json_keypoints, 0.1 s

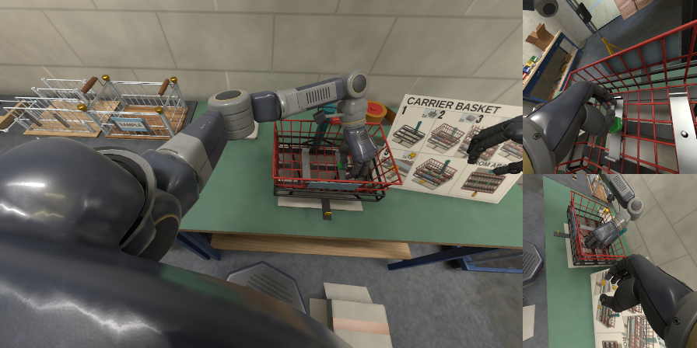R 524 -285 279, 0 0 -100, 26 97 0, 30, tips 15 24 124, 21 70 125, 4 69 125, -13 70 122, -27 72 109. L 505 -48 117, -3 -3 -100, 58 81 -4, 10, tips 17 -44 116, 27 -69 128, 6 -69 125, -10 -40 63, -21 -40 57. Base. Head 28 58. Camera 93 29 618, 47 25 -85, 46 -89 0
{"right": {"points": [523.3, -284.7, 398.7, 517.3, -309.2, 278.8, 530.2, -260.7, 278.7], "thumb": [15.3, 24.1, 124.2], "index": [21.3, 69.6, 125.2], "middle": [3.9, 69.0, 125.3], "ring": [-12.6, 70.1, 122.0], "little": [-27.3, 72.0, 109.2]}, "left": {"points": [508.4, -44.8, 237.3, 513.8, -36.0, 116.9, 496.4, -60.2, 118.0], "thumb": [17.1, -44.3, 115.8], "index": [26.6, -69.5, 127.6], "middle": [5.9, -68.8, 125.3], "ring": [-9.7, -39.9, 63.1], "little": [-21.2, -39.5, 57.1]}, "base": [0.0, 0.0, 0.000], "head": [0.481, 1.014]}

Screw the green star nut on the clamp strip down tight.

{"right": {"points": [524.2, -284.7, 398.2, 518.0, -309.2, 278.3, 530.8, -260.9, 278.2], "thumb": [15.0, 23.8, 124.2], "index": [21.3, 69.1, 124.8], "middle": [3.9, 68.9, 125.4], "ring": [-12.6, 70.2, 122.0], "little": [-27.3, 72.7, 108.9]}, "left": {"points": [511.5, -41.9, 232.2, 528.5, -15.4, 111.4, 488.8, -71.9, 113.1], "thumb": [14.0, -8.7, 123.2], "index": [25.1, -75.9, 126.9], "middle": [6.2, -73.6, 125.5], "ring": [-9.7, -40.5, 65.4], "little": [-21.2, -38.8, 59.5]}, "base": [0.1, -0.2, 0.000]}
